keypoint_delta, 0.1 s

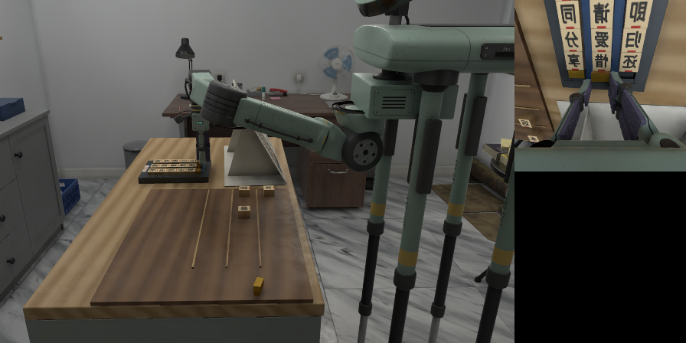R -178 451 1337, 1 99 -10, -5 10 99, 28. Base. Camera 508, 0 35 94, 100 0 0

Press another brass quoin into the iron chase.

R503501500499500510499498492 B500500500
